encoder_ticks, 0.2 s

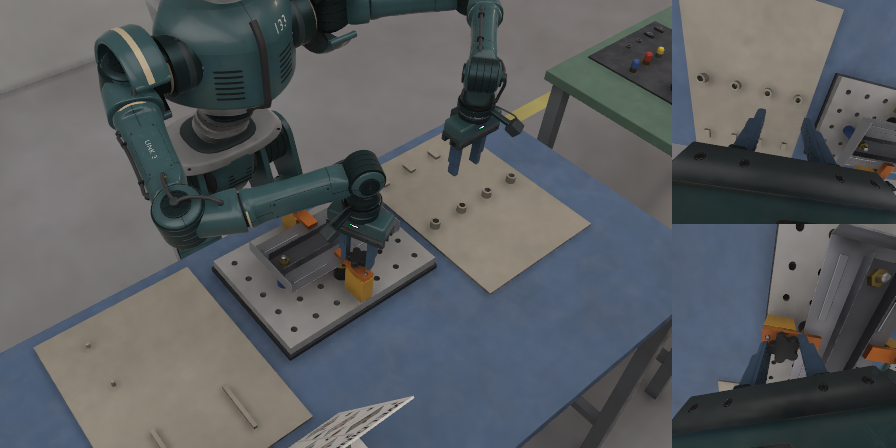R joints 76 16 -75 86 -104 100 133, 478 -26 975, -1 1 -100, -91 -41 0, 39. L joints 100 58 -98 106 95 -89 48, 444 274 1024, 0 0 -100, 0 -100 0, 50. Torso joints 429. Base. Camera 1122 -622 1971, -53 45 -72, 62 78 3
2914,2225,1194,3024,866,3180,3563,39,3186,2713,938,3259,3131,1031,2592,50,429,0,0,2048

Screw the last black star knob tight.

2901,2221,1211,3023,851,3193,3817,1,3186,2713,938,3259,3131,1031,2592,50,430,0,0,2048
